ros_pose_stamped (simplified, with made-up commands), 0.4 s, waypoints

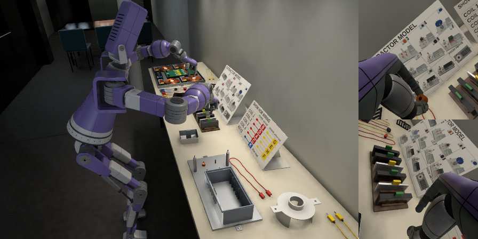R 556 -63 171, 0 -1 -100, 62 78 -1, 16, tips 15 25 124, 15 69 125, 7 44 74, -10 40 66. L 540 323 273, 0 0 -100, -99 15 0, 4, tips 16 -33 124, 17 -59 126, 6 -45 63, -10 -43 56. Base. Camera 198 -1318 883, 12 86 -49, 98 -17 -6
right_pose: {position: {x: 0.5564, y: -0.0625, z: 0.1707}, orientation: {x: 0.331, y: 0.944, z: -0.004, w: 0.001}}
right_gripper: {position: 0.0161}
right_thumb: {thumb_x: 0.0149, thumb_y: 0.0251, thumb_z: 0.1240}
right_index: {index_x: 0.0152, index_y: 0.0687, index_z: 0.1253}
right_middle: {middle_x: 0.0066, middle_y: 0.0437, middle_z: 0.0736}
right_ring: {ring_x: -0.0099, ring_y: 0.0400, ring_z: 0.0657}
left_pose: {position: {x: 0.5400, y: 0.3227, z: 0.2725}, orientation: {x: 0.653, y: -0.757, z: -0.001, w: 0.001}}
left_gripper: {position: 0.0038}
left_thumb: {thumb_x: 0.0164, thumb_y: -0.0333, thumb_z: 0.1238}
left_index: {index_x: 0.0166, index_y: -0.0592, index_z: 0.1257}
left_middle: {middle_x: 0.0064, middle_y: -0.0450, middle_z: 0.0627}
left_ring: {ring_x: -0.0100, ring_y: -0.0433, ring_z: 0.0556}
base: {forward: 0.0000, left: 0.0000, turn_left: 0.000}

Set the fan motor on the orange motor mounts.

right_pose: {position: {x: 0.5563, y: -0.0628, z: 0.1707}, orientation: {x: 0.332, y: 0.943, z: -0.004, w: 0.001}}
right_gripper: {position: 0.0435}
right_thumb: {thumb_x: 0.0149, thumb_y: 0.0050, thumb_z: 0.1260}
right_index: {index_x: 0.0183, index_y: 0.0909, index_z: 0.1273}
right_middle: {middle_x: 0.0046, middle_y: 0.0527, middle_z: 0.1048}
right_ring: {ring_x: -0.0099, ring_y: 0.0398, ring_z: 0.0655}
left_pose: {position: {x: 0.5400, y: 0.3230, z: 0.2721}, orientation: {x: 0.654, y: -0.757, z: -0.001, w: 0.001}}
left_gripper: {position: 0.0000}
left_thumb: {thumb_x: 0.0176, thumb_y: -0.0492, thumb_z: 0.1182}
left_index: {index_x: 0.0188, index_y: -0.0424, index_z: 0.1195}
left_middle: {middle_x: 0.0064, middle_y: -0.0450, middle_z: 0.0626}
left_ring: {ring_x: -0.0100, ring_y: -0.0433, ring_z: 0.0555}
base: {forward: 0.0000, left: 0.0001, turn_left: 0.000}
